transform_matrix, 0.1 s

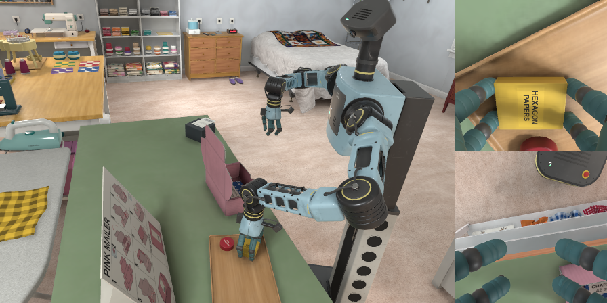R 327 -198 1029, 0 0 -100, -26 96 0, 37, tips 18 -27 111, 19 27 111, -19 26 111, -19 -26 111. L 368 341 879, 0 0 -100, 23 97 0, 59, tips 19 37 131, 19 -38 131, -19 -38 131, -19 38 131. Base. Camera 369 1104 1655, 10 -87 -49, -99 -13 4
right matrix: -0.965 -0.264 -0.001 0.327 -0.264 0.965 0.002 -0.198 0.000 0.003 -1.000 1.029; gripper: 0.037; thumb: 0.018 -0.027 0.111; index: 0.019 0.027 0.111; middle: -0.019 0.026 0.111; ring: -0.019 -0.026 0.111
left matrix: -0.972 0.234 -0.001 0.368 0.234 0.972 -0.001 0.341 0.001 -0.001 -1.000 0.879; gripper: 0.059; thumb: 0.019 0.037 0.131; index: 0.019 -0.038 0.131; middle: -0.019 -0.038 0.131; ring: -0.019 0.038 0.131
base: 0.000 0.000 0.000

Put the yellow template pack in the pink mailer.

right thumb: 0.019 -0.027 0.111; middle: -0.019 0.026 0.110
left matrix: -0.972 0.234 -0.001 0.367 0.234 0.972 -0.002 0.341 0.001 -0.002 -1.000 0.891; gripper: 0.044; thumb: 0.019 0.028 0.129; index: 0.019 -0.023 0.129; middle: -0.019 -0.022 0.129; ring: -0.019 0.023 0.129
